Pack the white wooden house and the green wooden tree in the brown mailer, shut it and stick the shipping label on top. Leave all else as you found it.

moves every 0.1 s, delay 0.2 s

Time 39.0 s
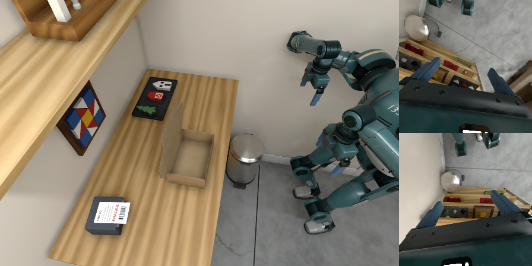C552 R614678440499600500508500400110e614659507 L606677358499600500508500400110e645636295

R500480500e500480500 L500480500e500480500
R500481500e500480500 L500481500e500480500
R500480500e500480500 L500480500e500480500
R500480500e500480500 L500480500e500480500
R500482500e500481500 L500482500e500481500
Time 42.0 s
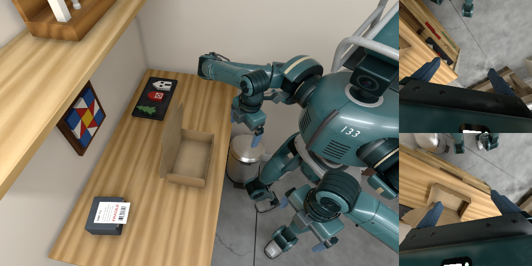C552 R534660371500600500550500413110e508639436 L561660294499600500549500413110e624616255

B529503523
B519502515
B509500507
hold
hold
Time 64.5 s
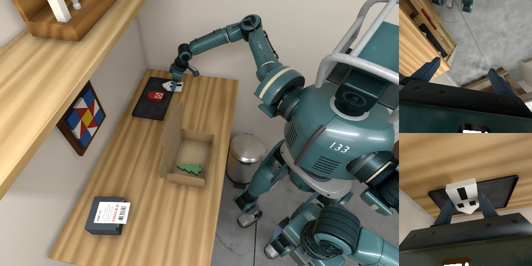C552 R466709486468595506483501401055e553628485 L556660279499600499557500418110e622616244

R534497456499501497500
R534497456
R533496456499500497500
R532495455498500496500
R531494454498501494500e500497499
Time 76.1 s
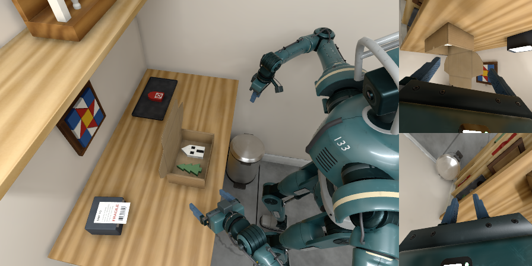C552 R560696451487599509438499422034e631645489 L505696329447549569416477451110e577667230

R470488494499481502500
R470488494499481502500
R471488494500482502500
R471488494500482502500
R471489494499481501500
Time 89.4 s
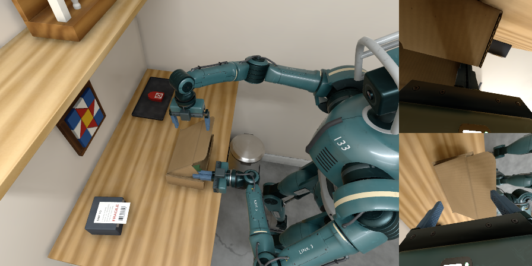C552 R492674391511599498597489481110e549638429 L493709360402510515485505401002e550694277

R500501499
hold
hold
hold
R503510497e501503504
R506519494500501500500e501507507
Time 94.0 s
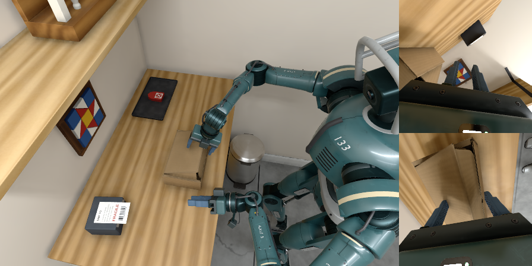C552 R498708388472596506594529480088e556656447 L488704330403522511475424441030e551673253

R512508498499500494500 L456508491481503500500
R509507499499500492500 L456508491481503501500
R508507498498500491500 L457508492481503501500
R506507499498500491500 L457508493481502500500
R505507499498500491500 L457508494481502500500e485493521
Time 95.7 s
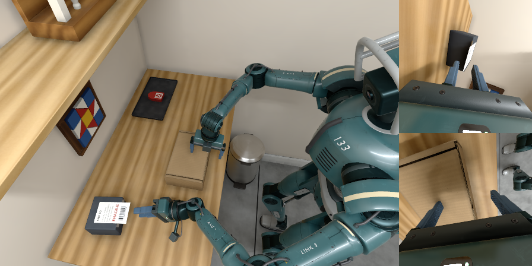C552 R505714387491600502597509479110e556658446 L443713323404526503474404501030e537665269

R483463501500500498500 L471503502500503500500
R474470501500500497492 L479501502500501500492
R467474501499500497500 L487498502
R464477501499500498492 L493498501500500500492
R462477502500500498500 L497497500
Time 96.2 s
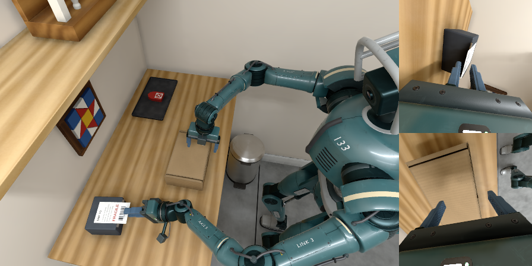C552 R498700387494600501598506480094e552651439 L432714323404526506474404502019e535666276

R465479502500500498492 L499499500500500500496
R477486501
R491495500500500500492 L500501500500500500497
hold
R500501501500500501492
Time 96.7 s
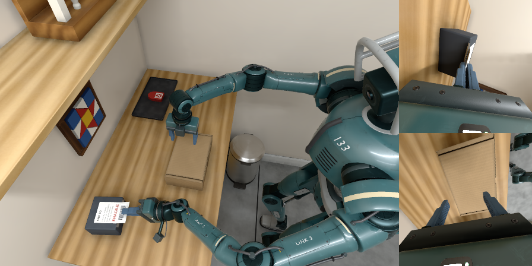C552 R482691388498600500598502480074e548645425 L431713324404526506474403502001e535666276

hold
R500500500500500500492
hold
R500500499500500500492
hold
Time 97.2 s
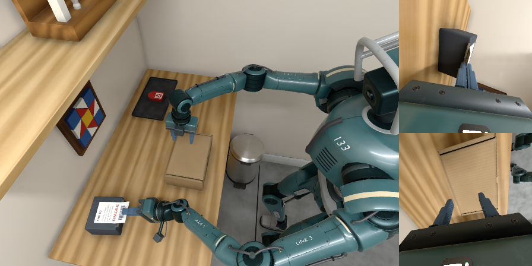C552 R482691388497600500598503480055e548645426 L431713324404526506474403502000e535666276

R500500501500500500492
hold
R499500500500500500492 L502498500
L506489500
R500500500500500500492 L512479500e501485485
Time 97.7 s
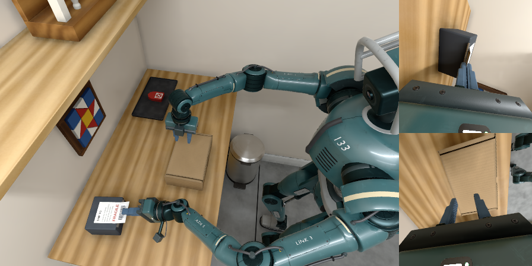C552 R482691388497600500598503480039e548645426 L431713324404526506474403502000e535666276

L519471499e503479478
R500500500500500500495 L526473505500501500500
L533482517500502500500
L537490530500502500500
L539496538500502500500
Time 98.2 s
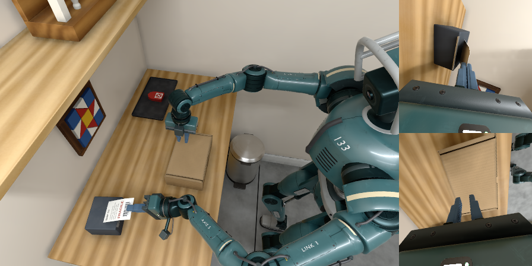C552 R482691388497600500598503480018e548645426 L439704324404526506474404502000e536659268

L540499541500502500500e495504514
L540500542500503500500e494504517
L540500542500503500500e494505520
L540501542500503500500e494508524
L540500543500503500500e494509527
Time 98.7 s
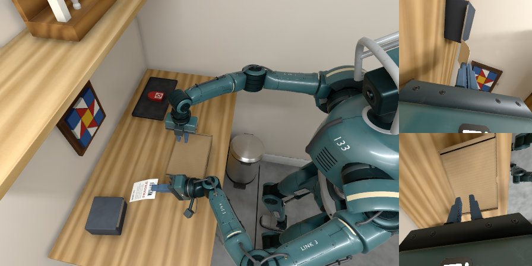C552 R482691388497600500598503480018e548645425 L461701345404526511474404503000e534660273

L540501542e495511529
L540500542499502500500e496511532
L540500542499503500500e497509535
L540500542500503500500e498508537
L540500542500503500500
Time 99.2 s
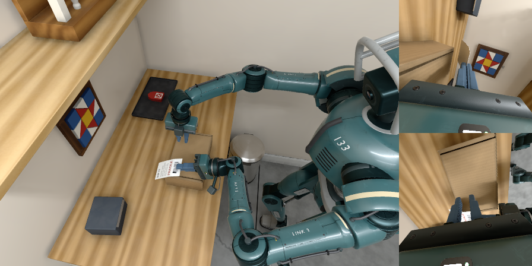C552 R482691388497600500598503480018e548645425 L482701367405526515474403504000e532665289

L536500537
L521500521500501500500
hold
L499500499
L499500500
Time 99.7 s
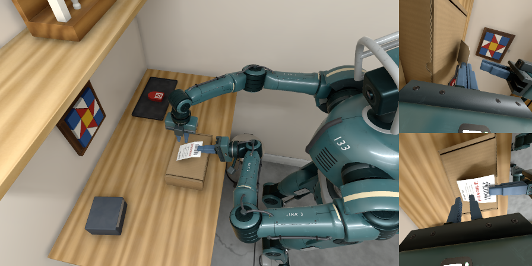C552 R482691388497600500598503480018e548645425 L498701384405526518474404505000e532669303

R499506500 L500503500
R493522498500499500500 L500514499
R489537496500498500500 L499523498
R492543496 L499523499
R497539499 L500517500
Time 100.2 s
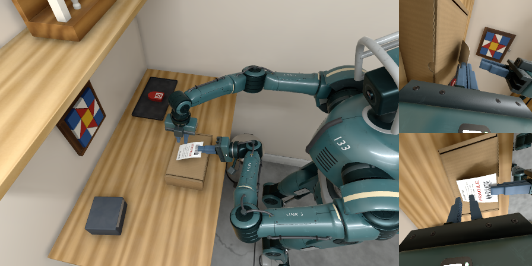C552 R481694388497600500598503480018e548646424 L498703383405526518474403505000e533670303

R500530500e501512497 L501509501
R500521500e500506498
R500514500 L500500500
R500509500
R500507500
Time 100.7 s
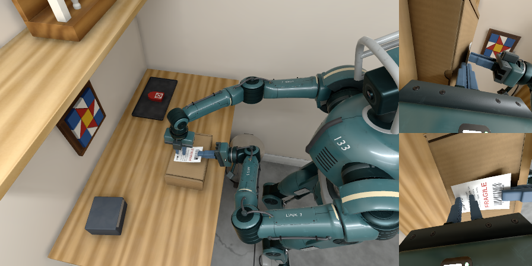C552 R479712387497600500598503481018e548654419 L497710383405526518474403505000e534674303

hold
hold
L500497500500499500512
L502496500
L511495498e499497501
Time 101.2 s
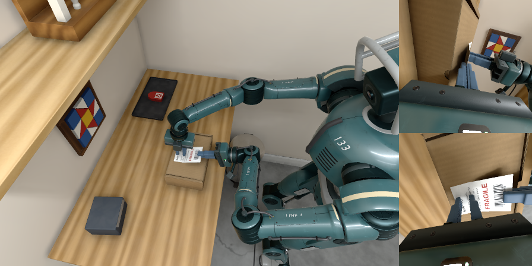C552 R479713387497600500598503481018e548654419 L497710383405526519474404505000e534674303

L520496495e499498498
L520496488500500499500
R500504500 L515496480499500497540
R500499500 L507494468499500495540
R502494500 L500493459499500493539
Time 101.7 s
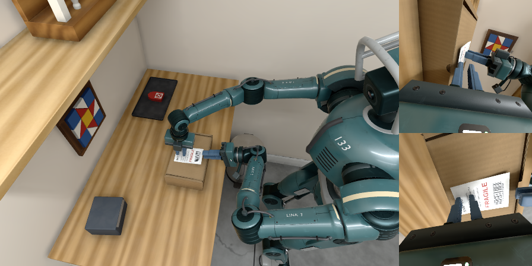C552 R479713387497600500598503481018e548654419 L504708381405527518474404505012e534674302

R516493497 L495492455498500492500e499483452
R530496494 L493491455498500492500e502479452
R528504496 L490492455498500492500e506478449
R514510498 L487493453499500492500e512479447
R503510499 L483494452499500491500e516476447
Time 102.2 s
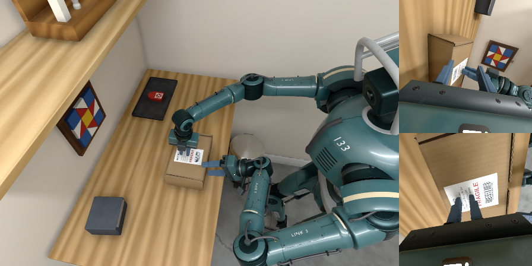C552 R486711385497600500598503481018e550655430 L504704359410540517461408508060e535665276

R500504500 L481493452498500491500e520474450
R500499500 L480493454498500491500
R501494499 L480494455499500492500
R513493497 L487495469499500494500
R527496495 L495497486
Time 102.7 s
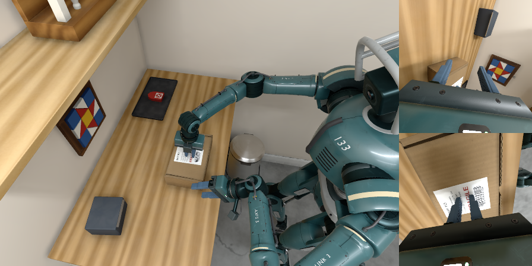C552 R488713385497600500598503481018e550656430 L495701334418554516447416510060e546653250

R526504496
R513510498
R503509499
hold
hold
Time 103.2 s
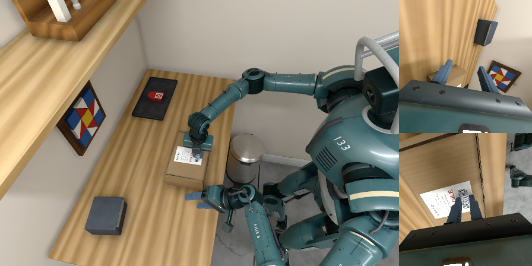C552 R497713383497600500598503481018e552658436 L493700328420558516443418511060e548652247

hold
hold
hold
L499501500
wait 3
R500484503500500500540
R500467509500500500540
R502463523500500500540
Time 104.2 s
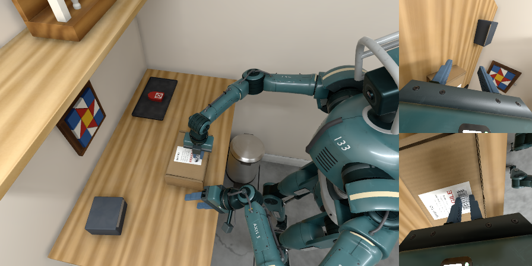C552 R497714383497600500598503481018e552658436 L492700328420558515444418511060e548652248

R505473538500500499540e510484529
R506480547500500499539
R506482549
R507482549
R507482550
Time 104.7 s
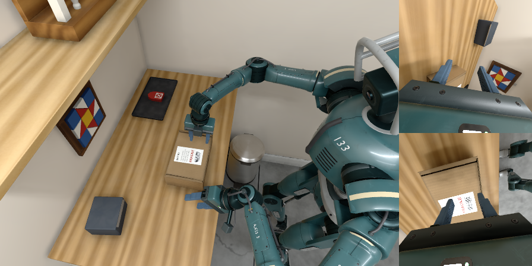C552 R498700397497600500598503481059e556651448 L492700328420558515443418511060e548652248

R507483550
R506484546
R504490529
hold
R500500500
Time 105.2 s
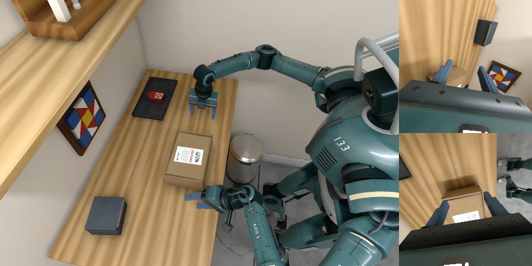C552 R502691423497600500598503481080e566647463 L492700328420558515444418511060e548652247

hold
hold
hold
R500500500
hold
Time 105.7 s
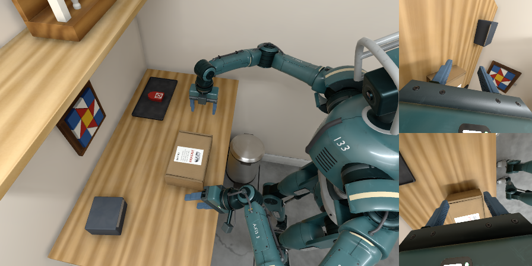C552 R502689425497600500598503481080e567647464 L492700328420558515444418511060e548652248

hold
hold
hold
hold
hold
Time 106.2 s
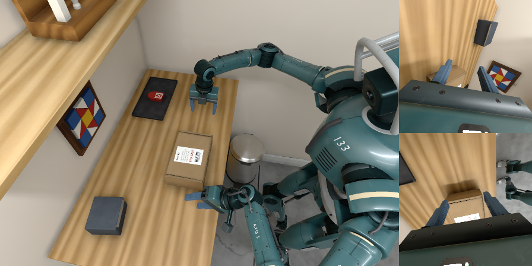C552 R502689425497600501598503481080e567647464 L492700328420558515444418511060e548652248

done
